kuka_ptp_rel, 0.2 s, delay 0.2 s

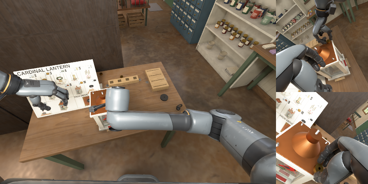R joints 44 20 -73 113 12 -90 77, 448 108 1075, 0 0 -100, 98 22 0, 21, tips 17 27 124, 25 64 124, 6 65 124, -14 43 56. L joints 94 124 -122 120 -47 46 104, 385 329 1168, 0 0 -100, -50 87 1, 45, tips 17 -16 123, 26 -77 125, 6 -77 125, -13 -40 66. Torso joints 853. Base. Head 1 53. Camera 124 1 1600, 60 1 -80, 2 -100 0

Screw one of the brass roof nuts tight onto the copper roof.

R: PTP_REL {A1 4.97, A2 5.45, A3 0.34, A4 -0.60, A5 18.58, A6 13.62, A7 -25.36}
R: GRIP(30.0)
R: SET_index({index_x 0.3, index_y 1.6, index_z 0.0})
R: SET_ring({ring_x 0.2, ring_y -1.1, ring_z 3.6})
L: PTP_REL {A1 -0.01, A2 0.05, A3 0.05, A4 0.11, A5 -0.11, A6 -0.02, A7 0.12}
